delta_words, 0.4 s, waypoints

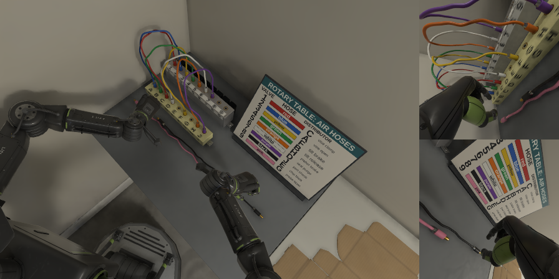R 139 925 214, 24 91 -33, 75 4 66, 13, tips 15 28 124, 15 66 125, 6 44 74, -10 41 66, -22 39 60. L -233 931 567, -32 80 51, -63 22 -74, 13, tips 15 -27 124, 15 -67 125, 7 -43 74, -10 -40 66, -21 -39 60. Base. Camera 1034, 1 91 42, 100 -1 0

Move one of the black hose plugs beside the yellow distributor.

R right 48 down 59 near 39 tipnear 15 ccw 4 tipright 17t500500500i500500500m500500500r500500500l500500499 L down 54 away 29 cw 13 tipleft 17 open 1t500501500i500500500m500500500r500500499l500500500 B500500500
